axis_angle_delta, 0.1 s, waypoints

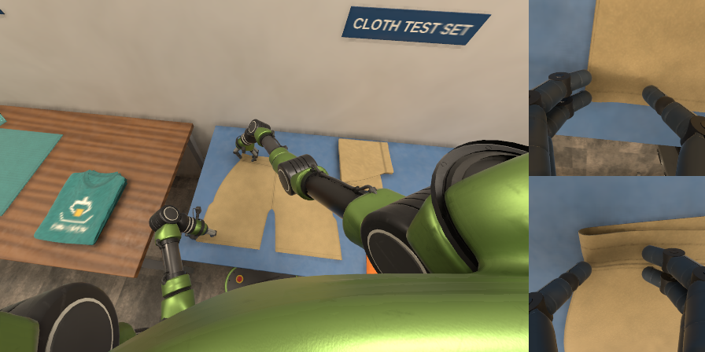R 678 -78 834, 0 0 -100, -37 -93 0, 50, tips 0 -34 145, 12 32 146, -12 32 146. L 339 189 835, 0 0 -100, -33 -95 0, 50, tips 0 34 146, 12 -32 146, -12 -32 146. Base. Head -15 62. Camera 96 -16 1715, 45 -12 -88, -26 -97 0

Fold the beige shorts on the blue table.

right position: 0.1 0.1 -0.4; rotation: -0.81 -0.58 -0.05 0.3; gripper: 5.0; thumb: 0.0 0.0 0.0; index: 0.0 0.0 0.0; middle: 0.0 0.0 0.0
left position: 0.0 0.0 -0.3; rotation: 0.03 0.32 0.95 0.7; gripper: 5.0; thumb: 0.0 0.0 0.0; index: 0.0 0.0 0.0; middle: 0.0 0.0 0.0
base: 0.1 0.0 0.0
head: 0.4 -0.1
